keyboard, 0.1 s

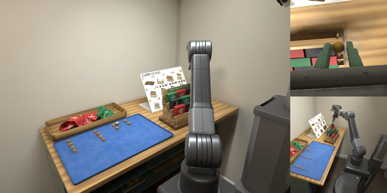R 330 372 1262, -14 97 21, 84 0 54, 31. Base. Camera 618, -1 36 93, 100 2 0

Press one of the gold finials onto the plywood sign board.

-
